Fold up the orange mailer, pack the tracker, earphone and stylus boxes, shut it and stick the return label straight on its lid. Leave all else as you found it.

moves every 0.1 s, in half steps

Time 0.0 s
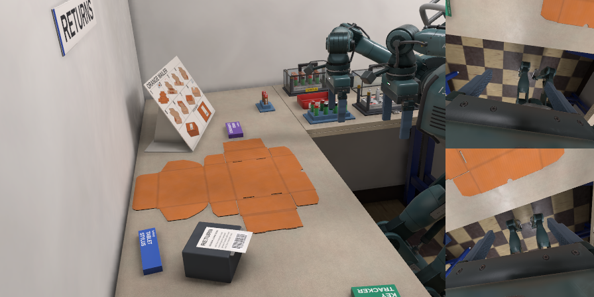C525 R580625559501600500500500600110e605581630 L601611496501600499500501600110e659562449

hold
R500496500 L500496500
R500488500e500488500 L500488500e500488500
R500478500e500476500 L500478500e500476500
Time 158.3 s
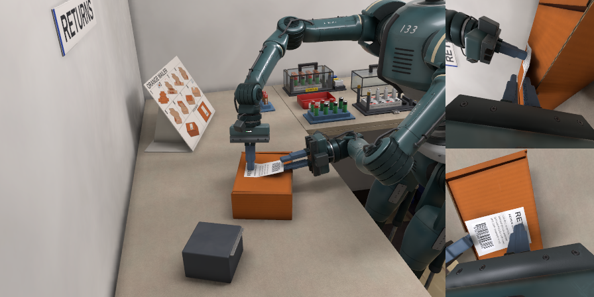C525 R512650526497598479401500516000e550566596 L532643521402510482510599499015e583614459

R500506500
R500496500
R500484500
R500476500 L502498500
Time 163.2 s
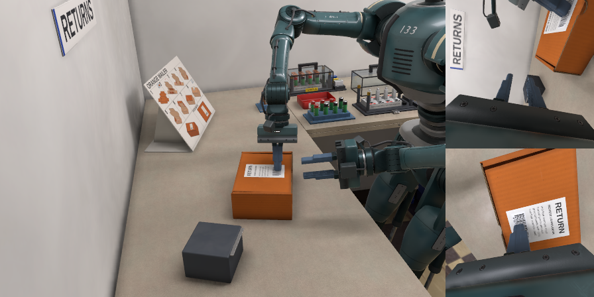C525 R531649524497598480401500516002e551557598 L540627483402510515510599495030e623585416

R501408528498500500540e511438543
R505412552500500500540
R503426568500500500540
R502434578500500498540
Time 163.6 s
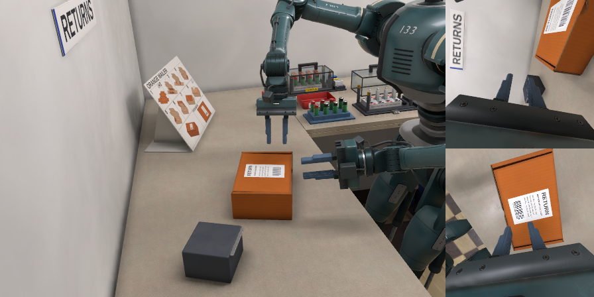C525 R531630533496598479401499516038e554545610 L540627483402510515510599495030e623585416

R505440582500500498540e525466586
R506446578500498500538e530466577
R503466550e521480548
hold
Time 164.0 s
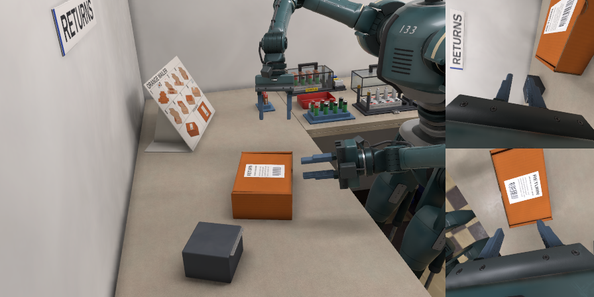C525 R532620548496598479401500515074e559539626 L540627483402510515510599495030e623585416

R500500500
hold
hold
hold
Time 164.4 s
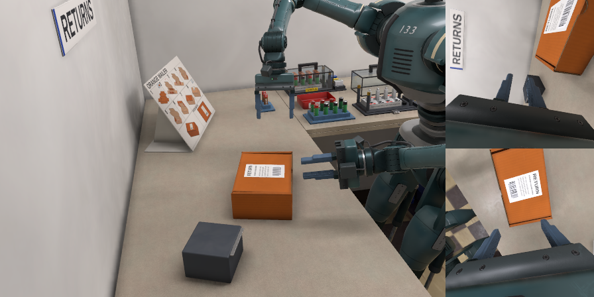C525 R532620548497598479401500515085e559539626 L540627483402510515510599495030e623585416

hold
hold
hold
hold
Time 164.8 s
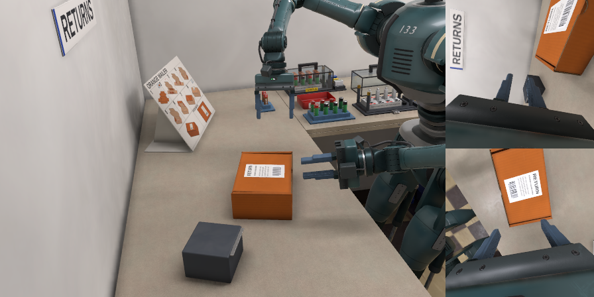C525 R532620548497598479401500515085e559539626 L540627483402510515510599495030e623585416

hold
hold
hold
hold
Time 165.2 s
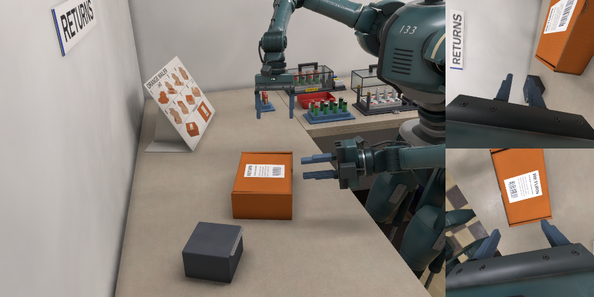C525 R532620548497598479401500515085e559539626 L540627483402510515510599495030e623585416

done
